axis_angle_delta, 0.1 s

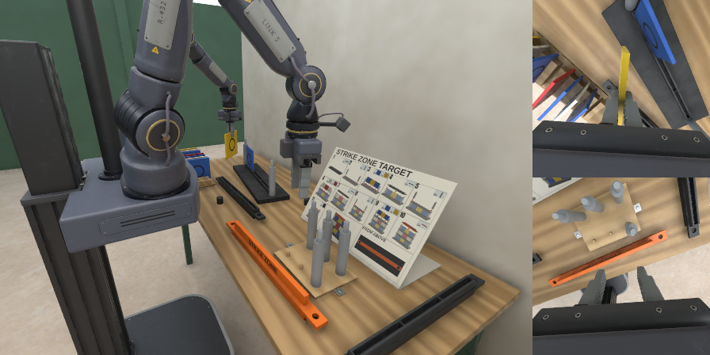R 341 -358 270, 0 0 -100, -30 -96 0, 46. L 484 439 238, 0 0 -100, 67 -74 0, 7. Base. Camera 12 -801 502, 45 82 -35, 88 -48 0

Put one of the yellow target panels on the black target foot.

right position: 0.0 0.0 0.0
left position: 3.0 -3.7 -2.3; rotation: 0.00 -0.05 1.00 12.5; gripper: 0.0
base: 0.0 0.0 0.0
